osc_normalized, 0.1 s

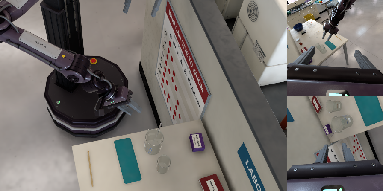R 536 -400 1005, 65 27 -72, -69 -19 -70, 37. L 383 -118 1194, 19 -88 -44, -95 -5 -30, 110. Camera 856 -1054 2200, -23 51 -83, 87 50 7

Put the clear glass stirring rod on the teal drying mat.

[0.075, 0.022, -0.013, 0.087, 0.118, -0.104, 0.32, 0.000, 0.000, 0.000, 0.000, 0.000, 0.000, -1.00]
